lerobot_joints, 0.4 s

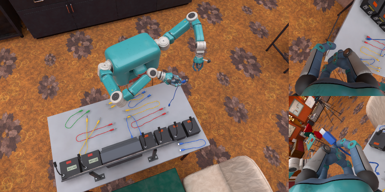R joints 95 29 -50 104 -133 61 55, 476 122 489, 64 72 -28, -18 -21 -96, 0, tips 0 16 97, 8 0 122, 0 -16 74, -6 0 120. L joints 82 118 -72 129 -71 63 6, 362 415 292, 38 -17 -91, 82 -38 42, 0, tips 0 -16 97, 12 0 123, 0 16 74, -12 0 123. Torso joints 499. Base. Camera 960 -478 1659, -39 25 -88, 51 86 1
{"right_j1.pos": 95.4, "right_j2.pos": 28.7, "right_j3.pos": -50.5, "right_j4.pos": 103.8, "right_j5.pos": -133.2, "right_j6.pos": 61.4, "right_j7.pos": 54.9, "right_grip.pos": 0, "right_thumb_x.pos": 0.0, "right_thumb_y.pos": 16.2, "right_thumb_z.pos": 97.3, "right_index_x.pos": 8.1, "right_index_y.pos": 0.0, "right_index_z.pos": 122.0, "right_middle_x.pos": 0.0, "right_middle_y.pos": -15.7, "right_middle_z.pos": 73.7, "right_ring_x.pos": -5.9, "right_ring_y.pos": 0.0, "right_ring_z.pos": 120.3, "left_j1.pos": 81.5, "left_j2.pos": 117.6, "left_j3.pos": -71.7, "left_j4.pos": 129.0, "left_j5.pos": -70.7, "left_j6.pos": 63.1, "left_j7.pos": 5.9, "left_grip.pos": 0, "left_thumb_x.pos": 0.0, "left_thumb_y.pos": -16.0, "left_thumb_z.pos": 97.4, "left_index_x.pos": 11.7, "left_index_y.pos": 0.0, "left_index_z.pos": 123.1, "left_middle_x.pos": 0.0, "left_middle_y.pos": 15.5, "left_middle_z.pos": 73.6, "left_ring_x.pos": -11.7, "left_ring_y.pos": 0.0, "left_ring_z.pos": 123.1, "t1.pos": 498.7, "forward.pos": 0.0, "left.pos": 0.0, "turn_left.pos": 0.0}

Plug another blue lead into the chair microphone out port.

{"right_j1.pos": 93.6, "right_j2.pos": 23.2, "right_j3.pos": -53.2, "right_j4.pos": 100.5, "right_j5.pos": -139.9, "right_j6.pos": 59.7, "right_j7.pos": 56.8, "right_grip.pos": 0, "right_thumb_x.pos": 0.0, "right_thumb_y.pos": 23.4, "right_thumb_z.pos": 85.4, "right_index_x.pos": -5.5, "right_index_y.pos": 0.0, "right_index_z.pos": 114.4, "right_middle_x.pos": 0.0, "right_middle_y.pos": -17.1, "right_middle_z.pos": 79.4, "right_ring_x.pos": 6.7, "right_ring_y.pos": 0.0, "right_ring_z.pos": 111.7, "left_j1.pos": 81.6, "left_j2.pos": 117.5, "left_j3.pos": -71.7, "left_j4.pos": 129.0, "left_j5.pos": -70.7, "left_j6.pos": 63.1, "left_j7.pos": 6.0, "left_grip.pos": 0, "left_thumb_x.pos": 0.0, "left_thumb_y.pos": -23.8, "left_thumb_z.pos": 84.5, "left_index_x.pos": 11.5, "left_index_y.pos": 0.0, "left_index_z.pos": 123.2, "left_middle_x.pos": 0.0, "left_middle_y.pos": 16.7, "left_middle_z.pos": 78.0, "left_ring_x.pos": -11.5, "left_ring_y.pos": 0.0, "left_ring_z.pos": 123.1, "t1.pos": 498.6, "forward.pos": 0.0, "left.pos": 0.0, "turn_left.pos": 0.0}
